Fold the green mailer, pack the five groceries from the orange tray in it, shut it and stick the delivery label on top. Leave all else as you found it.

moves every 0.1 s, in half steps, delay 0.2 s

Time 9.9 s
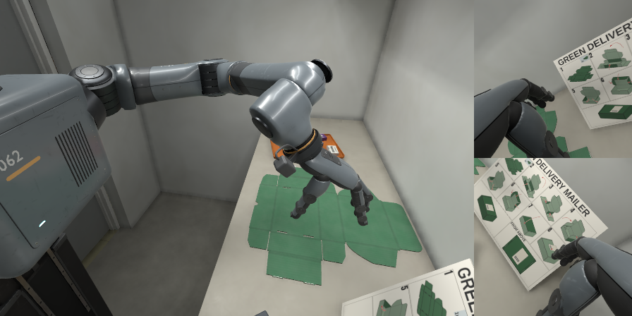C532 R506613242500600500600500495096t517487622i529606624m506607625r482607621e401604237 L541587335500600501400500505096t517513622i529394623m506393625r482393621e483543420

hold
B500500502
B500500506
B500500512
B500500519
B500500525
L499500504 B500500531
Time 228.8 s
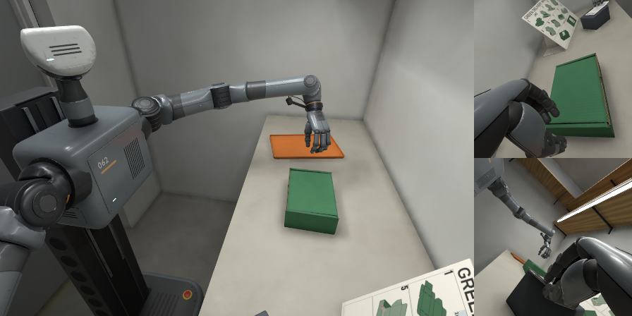C532 R490641290527560575520420556003t517536624i524556625m506556625r487553621e399611272 L569620458493600498470500595031t517477623i526430625m506430625r485430621e480577487

Rt501510497m500495498r500497499
hold
Rt501508498
hold
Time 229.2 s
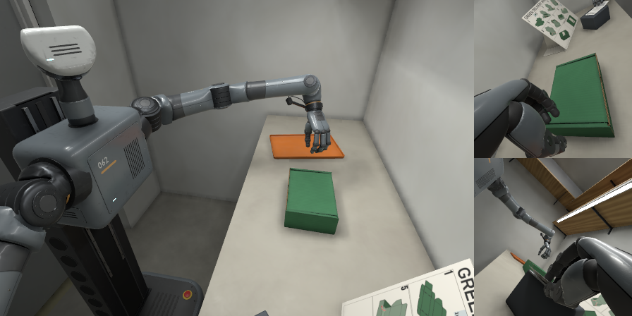C532 R490641290528559576520420556000t517540623i524557625m506555625r487552621e399611272 L569620458493600498470500595031t517477623i526430625m506430625r485430621e480577487

hold
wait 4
R500502500
R502492502
R504478503
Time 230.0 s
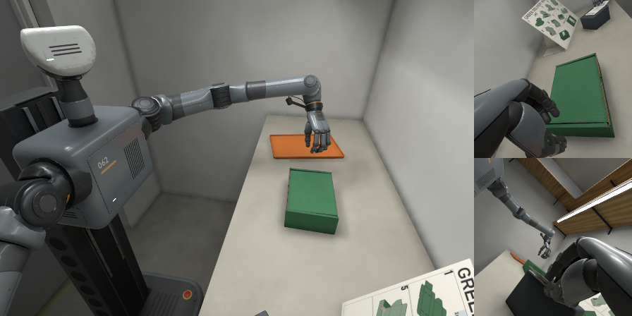C532 R490640290528559576520420556000t517540623i524557625m506555625r487552621e399611272 L569620458493600498470500595031t517477623i526430625m506430625r485430621e480577487

R506466503t502508497i499493497m500496498
R507456505
R509450505
R513444506i500496499
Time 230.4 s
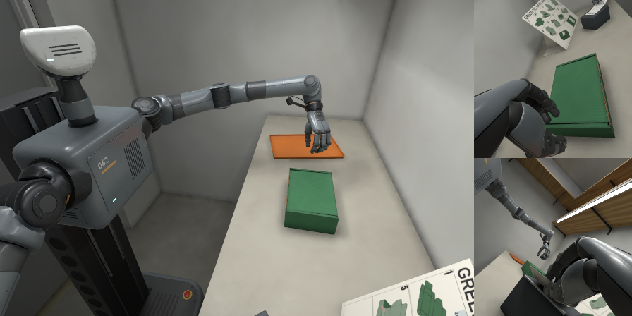C532 R491636290527560575520420556000t517540623i524557625m506553624r487550621e399609271 L569620457493600498470500595031t517477623i526430625m506430625r485430621e480577487

R515436506t500503499i500498500m500498499
R515428506
R513420508t500504499
R514418512500502500500
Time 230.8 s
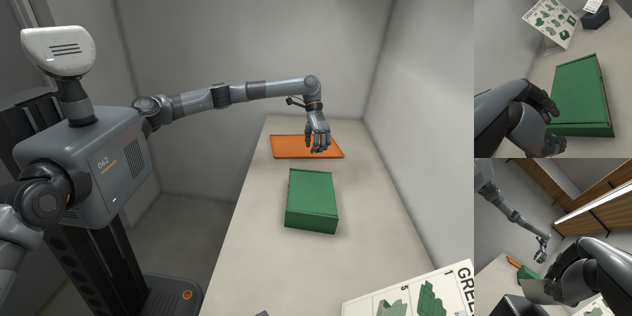C532 R494624291527560575520420556000t517542623i524554624m506552624r487550621e399604270 L569620457493600498470500595031t517477623i526430625m506430625r485430621e480577487

R522434526504506503500
R530458545507512505500t501505498
R538480567511518510500t501506498i500497499
R542496581512522512500t501507498
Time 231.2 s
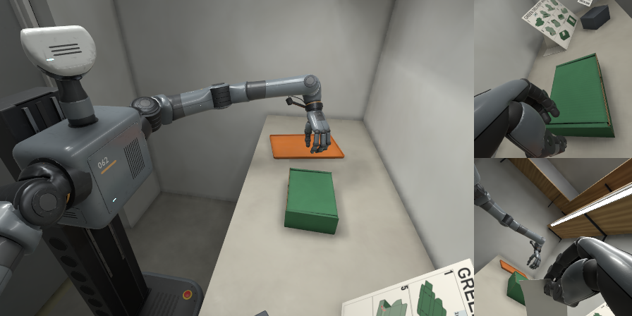C532 R498608295528560575522420556000t517541623i524554624m506552624r487550621e399599268 L569620458493600498470500595031t517477623i526430625m506430625r485430621e480577487

R543504588514526512500i500496499
R545504588515526510500
R545504588514526512500i500495498m500497499
R545504588512526512500
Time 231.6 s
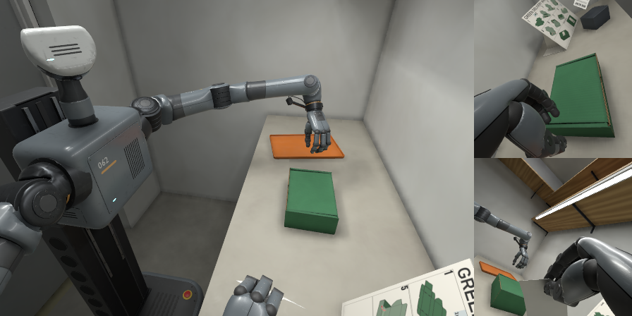C532 R507605311534556575537418544000t517542623i524554624m506553624r487550621e398601269 L569620458493600498470500595031t517477623i526430625m506430625r485430621e480577487

R545504588512526512500i500496498
R545504590514526512500
R545504590514526512500
R545504590512526512500
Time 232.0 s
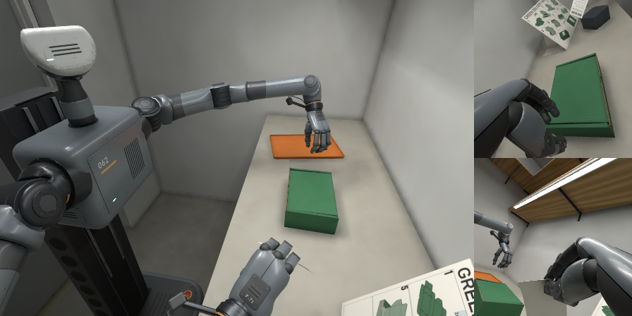C532 R517605330543552574552419528000t517542623i524554624m506552624r487550621e401608271 L569620457493600498470500595031t517477623i526430625m506430625r485430621e480577487

R547504590512526512500
R545504590512526512500
R545504592512526512500
R545504592512526512500
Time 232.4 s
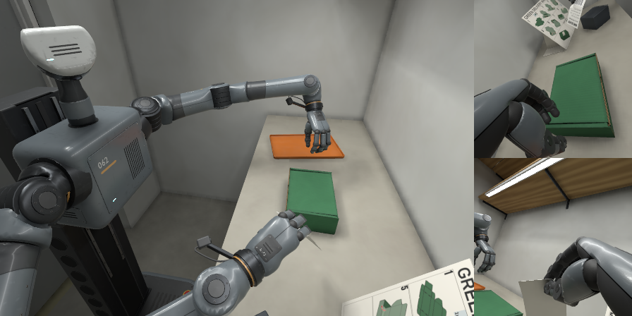C532 R528606350551550570563423509000t517542623i524554624m506552624r487550621e410617276 L569620457493600498470500595031t517477623i526430625m506430625r485430621e480577487

R545502590512526512500e567550577
R547504592512526512500e570546587
R547504590512526512500e566542599
R545504592514526512500e562536609
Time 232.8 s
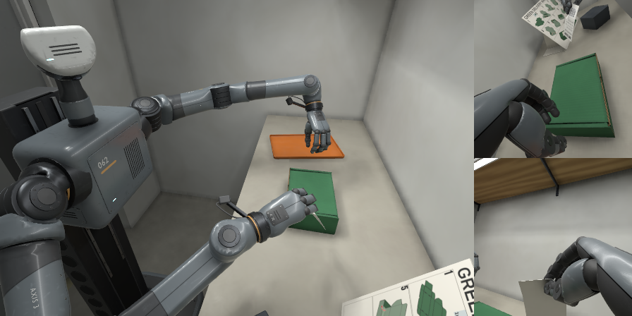C532 R538606369559548564570429488000t517542623i524554624m506552624r487550621e425628290 L569620458493600498470500595031t517477623i526430625m506430625r485430621e480577487

R545504592512526512500
R546504594512526512500
R546502596512524514500e560490610
R544504596512524514500e570458584
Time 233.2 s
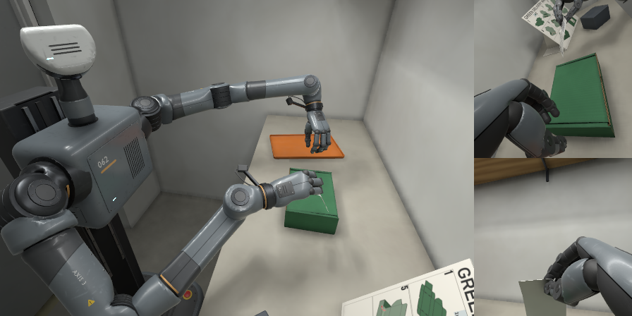C532 R549607388566548557572438468000t517542623i524554624m506552624r487550621e439635312 L569620458493600498470500595031t517477623i526430625m506430625r485430621e480577487

R547502592512526512500e574436574
R544500584512524512500e566430573
R524500552507514507500e539454546
hold
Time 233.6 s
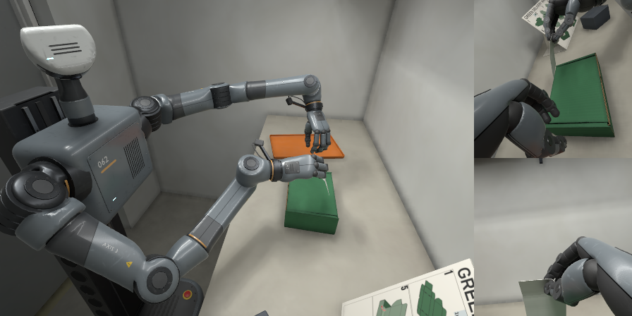C532 R559607409571550549570450449000t517542623i524554624m506552624r487550621e453628333 L569620458493600498470500595031t517477623i526430625m506430625r485430621e480577487

Rt500507498
R499498496
hold
hold
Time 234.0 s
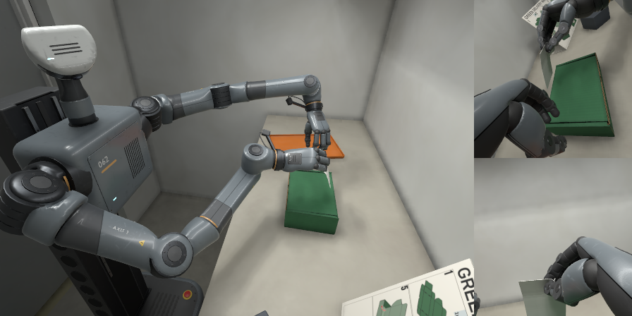C532 R562607415573550547568454443000t517542623i524554624m506552624r487550621e458622339 L569620458493600498470500595031t517477623i526430625m506430625r485430621e480577487

R500500502
R500500502
hold
hold
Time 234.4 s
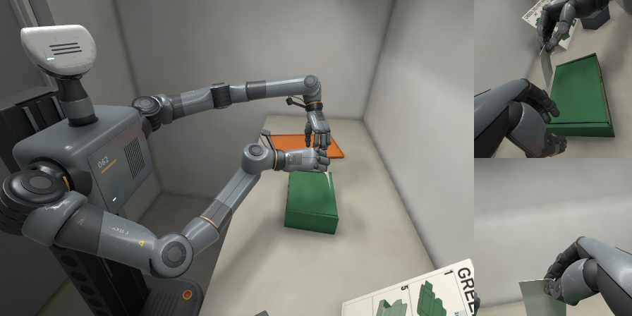C532 R563607415573550547568454443000t517542623i524554624m506553625r487550621e458622339 L569620458493600498470500595031t517477623i526430625m506430625r485430621e480577487

hold
R496524499493506495500
R492548497487510492500
R488550498491506495500
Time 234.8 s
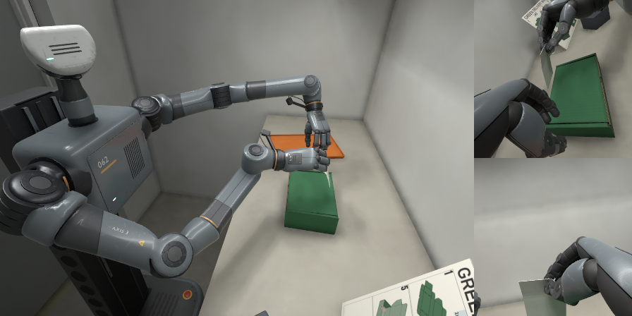C532 R563608415573550546568453443000t517542623i524554624m506553625r487550621e458622339 L569620458493600498470500595031t517477623i526430625m506430625r485430621e480577487

R488540502
R481534503
R475528504e489512492
R473526506e489512492
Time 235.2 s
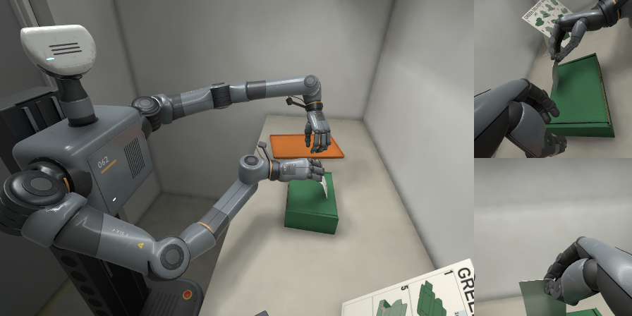C532 R560618415577550540564448443000t517542623i524554624m506553625r487550621e456625339 L569620458493600498470500595031t517477623i526430625m506430625r485430621e480577487

R473528506e488516496
R475530506e486516496
R475528504 L499500492
R477530505 L495510455
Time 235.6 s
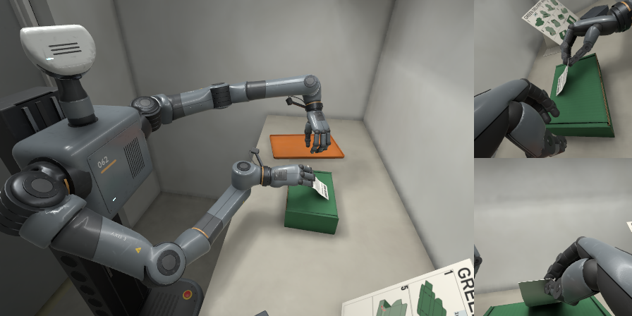C532 R554624416577550540564448443000t517542623i524554624m506553625r487550621e453629338 L569620458493600498470500595031t517477623i526430625m506430625r485430621e480577487

R481534503 L491520416
R486534502 L489524397e505508497
R486532502 L490526395e507506491
R492520501 L489526397e511510483
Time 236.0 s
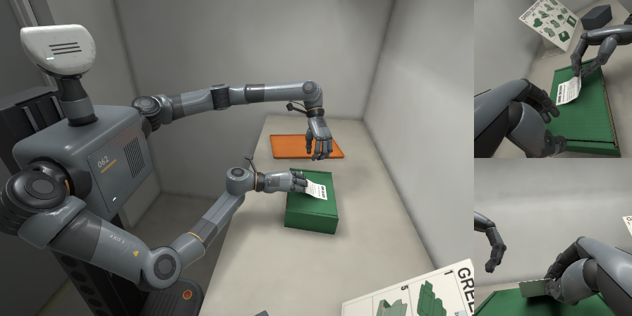C532 R550631417577550540564448443000t517542623i524554624m506553625r487550621e450632337 L567623445493600498470500595031t517477623i526430625m506430625r485430621e480579487

L488528403e513514478
R498502500m500495498 L491534426e509516483
L493542450e506520487
L496544473e503516492
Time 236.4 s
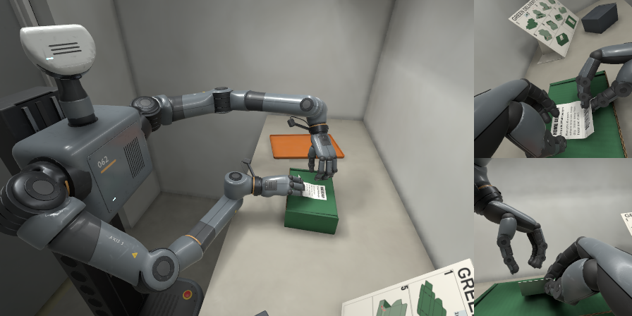C532 R548634418577550540564448443000t517542623i524554624m506553625r487550621e448633337 L565629423493600498470500596031t517477623i526430625m506430625r485430621e482581483

L500538490e501514496
R500502500 L498532498
L500522500
L498520500
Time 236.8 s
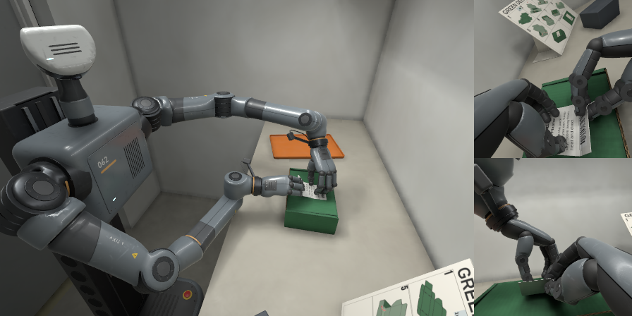C532 R548634418577550540564448443000t517543623i524554624m506553625r487550621e448634337 L564638418493600498470500595031t517477623i526430625m506430625r485430621e484584481

hold
L500520502t500499501
hold
Rt500505498i500496499m500496498 Li500501500
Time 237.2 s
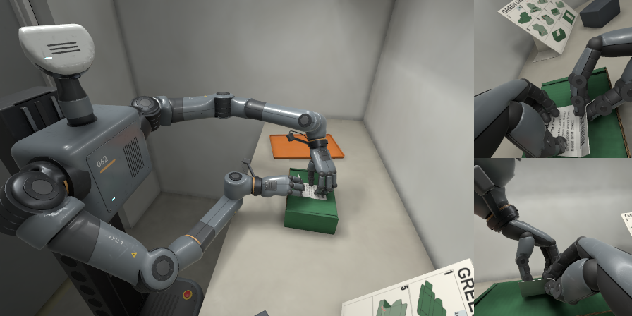C532 R548635418577550540564447443000t517542623i524555624m506553625r487550621e448633337 L564638418493600498470500595031t517478623i526430625m506430624r485430621e484585480

Rt500502499i500499499m500499499 Lt500494499i500503499m500501500
Rt500499500i500501500m500501500r500501500 Lt501493498i500504499m500502500
Ri500502500m500502500r500502500 Lt500494499i500502500
Rt500498500i500503500m500502500r500503500 Lt500497500m500500501
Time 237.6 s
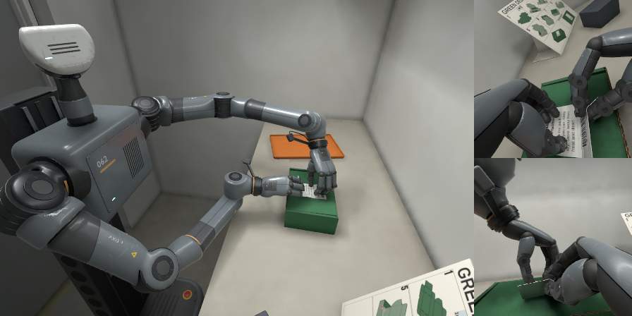C532 R548635418577550540564447444000t517542623i524555624m506554625r487550621e448633337 L564638418494600498470500595029t517477624i525432624m506431624r485430621e484585480

Rt500497500i500503500m500503500r500503500 Lt500500501i500499500
Rt500493500i501506500m500507500r499507500 Li500499500
Rt500486500i501511501m500511500r499513500 Lt500501500i500498500m500498501
Rt499485500i501508501
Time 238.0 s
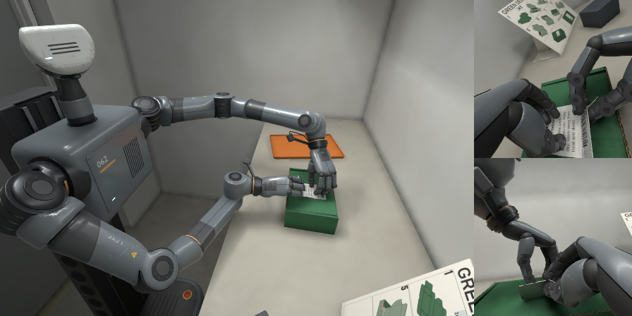C532 R548635418577550540564448443002t517539623i524558624m506557625r487553620e448633337 L564639418494600498470500596025t517474623i525433624m506433623r485430621e484585481

Rt499486500i500504501m500505500r499508501
Rt501491499 Lt501500500
Rt502495500
Rt501503501
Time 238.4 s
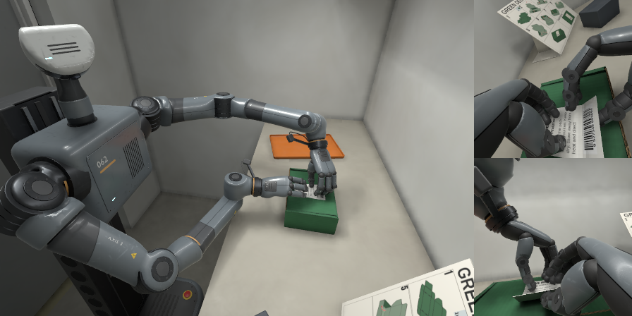C532 R548635417577550540564448443026t516524623i525566625m506567625r486565621e448633337 L564639418494600498470500596026t516475623i526431624m506433623r485430621e484585481

Rt500505501
Rt500506501 Lt501501500
Rt500503500
hold
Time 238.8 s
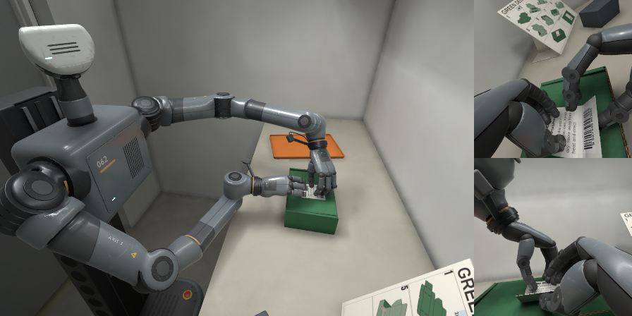C532 R548634418577550540564448443025t517525624i525566625m506567625r486566621e448633337 L564639418494600498470500596026t516475623i526431624m506433623r485430621e484585481

R504500499
R505498497
R496498497 Lt500499500
R484500500
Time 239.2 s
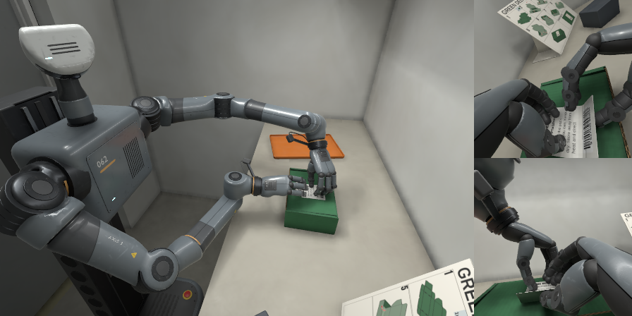C532 R548634417577550540564448443023t517527624i525566625m506567625r486566621e448633337 L564639418494600497470501596026t516475623i526431624m506433623r485430621e483585481

R473502502
R469504503
R467504505e489510492
R465502501e490510486
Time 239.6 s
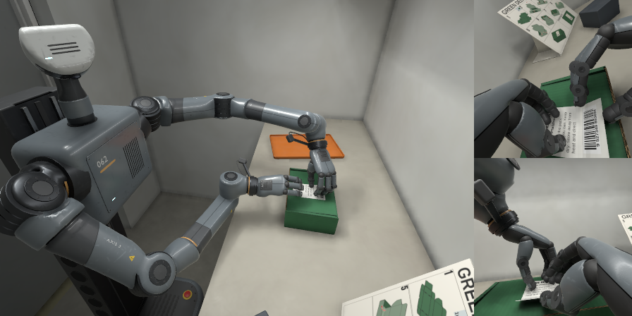C532 R543634417577550540564448443023t517527624i525566625m506567625r486566621e447635336 L564639418494600497470501596026t516475623i526431624m506433623r485430621e483585481

R467490475 Lt501500500
R471478449
R476468430
R482464418e476500430 L500508502
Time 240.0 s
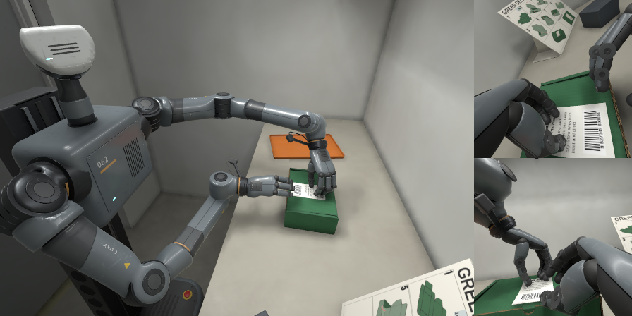C532 R536632414577550540564448443023t517527624i525566625m506566625r486566621e443637332 L564639418494600497470501596026t516474623i526431624m506433623r485430621e483586481

R488462407e476492421 L499492504
R491458398e470486419 L493474505t500499500
R490456393e464482418 L466472509t500502501i500499501m500498501
R489456399e463478424 L437484513
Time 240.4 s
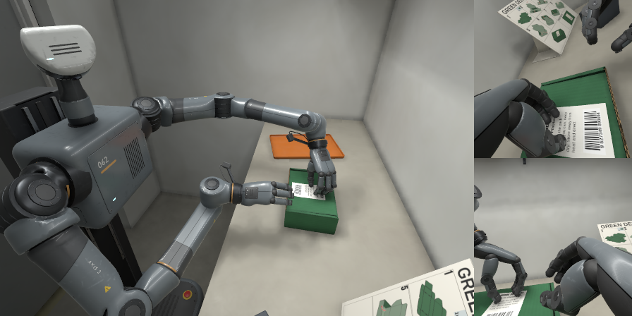C532 R532624395577550540564448444023t517527624i525566625m506567625r486566621e438638316 L564638418493600498470500595027t517475623i526431624m506431624r485430621e483585481

R491472440e477486454 L437502515
L456514511
R504502501498502500500 L479524507
L495528503
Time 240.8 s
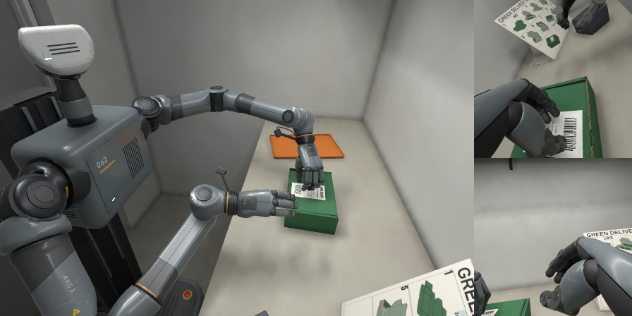C532 R529617378577550540564448444023t517527624i525566625m506567625r486566621e431634301 L553635420494600498470500595030t517477624i526430625m506430625r485430621e477582491

L500518500
hold
hold
hold
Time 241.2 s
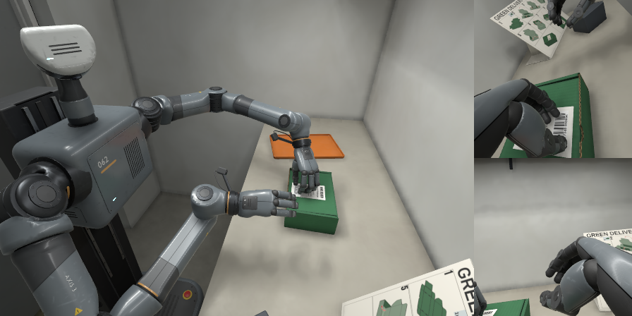C532 R530617378577550539563447444023t517527624i525566625m506567625r486566621e431634301 L551639421494600497470500595030t517477624i526430625m506431624r485430621e475583493

hold
hold
R500500498 Lm500498501
R502502498 Lt500500499
R502502498 Lm500498502
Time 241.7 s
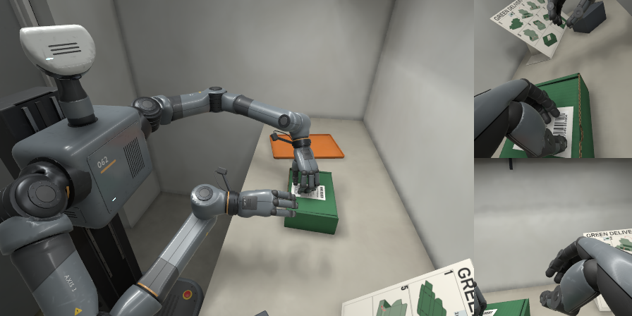C532 R530617378577550539563447444023t517527624i525566625m506567625r486566621e431634301 L551639421494600497470501595030t517477624i526430625m506431624r485430621e475583493

hold
hold
hold
Rt500495500i500505500m500505500r500505500 L500482500t500506500i501494499m500491501r499494500
Rt500490500i501511500m500510500r499510500 L499458504502500500500t500511501i501489500m500485501r499489500
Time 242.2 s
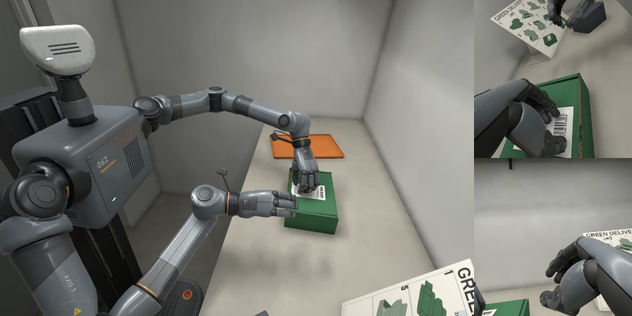C532 R530617378577550539563447444023t517527624i525566625m506567625r486566621e431634301 L551639421494600497470501595030t517477623i526430625m506431624r485430621e475583493

Rt500485500i501515500m500515500r499514500 L503448521500496498500t500514501i501486500m500484500r499487500
Rt500485500i501514500m500514500r499515500 L508450542497490495500t500510500m500491499r499491500e478474523
L514460569495482495500m500497499e467472533
L516468592493476493500r500498500e459474540
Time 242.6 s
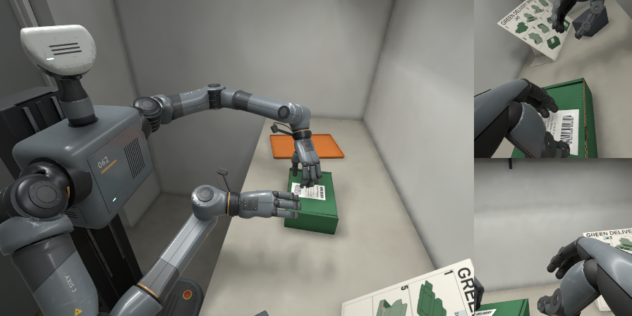C532 R530617378577550539563447443047t517516624i526578625m506579625r485578621e431634301 L552631424495600497468501595055t517488624i527418625m506415626r484418621e474581495

L517472600493474493500m500501500
L517470600493474491500
L517470598493474491500
L517470598493474491500
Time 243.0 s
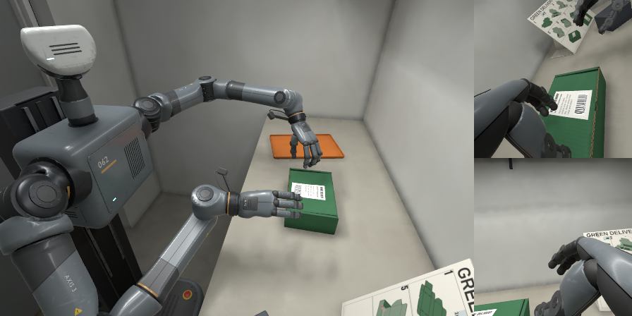C532 R530617378577550539564447444060t517508624i527584625m506585625r484585621e431634301 L556623444501600492452508587060t517491623i527415625m506415625r484415621e465575503

L519472600493476493500
L518474594493476493500
L510484556497486495500
hold
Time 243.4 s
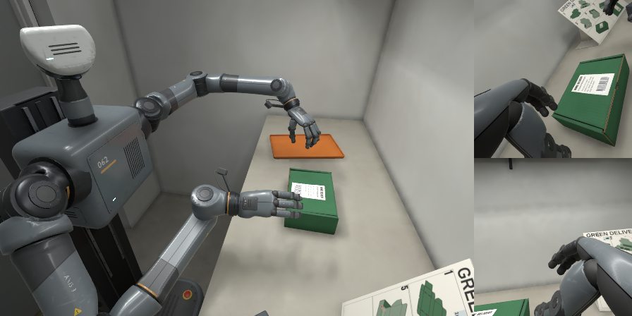C532 R530617378577550540563447444060t517508624i527584625m506585625r484585621e431634301 L560617465509599487437516576060t517491623i527415625m506415625r484415621e456571509

L500498498
hold
hold
hold
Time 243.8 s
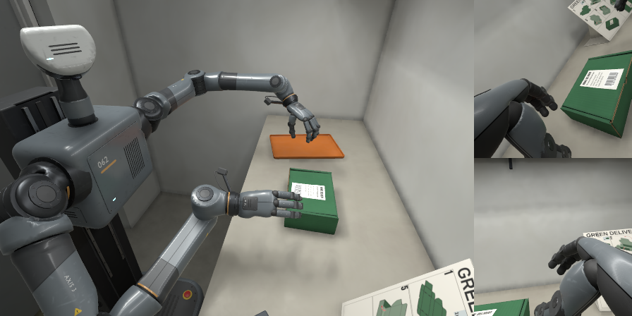C532 R530617378577550539563447443060t517508624i527584625m506585625r484585621e431634301 L561615470511598487434517573060t517491623i527415625m506415625r484415621e454570510

R498498502 L500502500
L502502500
L502500500500498500500
L500500500
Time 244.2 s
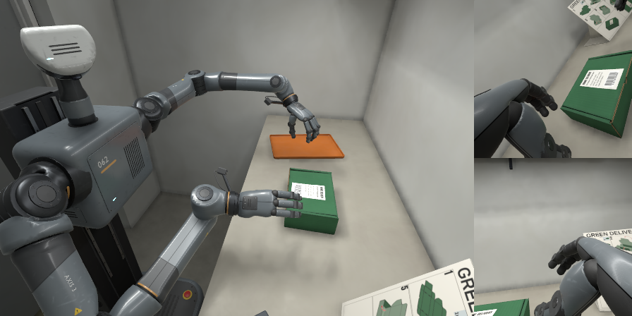C532 R530617378577550539563447444060t517508624i527584625m506585625r484585621e431634301 L561616470511598487434517573060t517491623i527415625m506415625r484415621e454570510

hold
hold
hold
hold
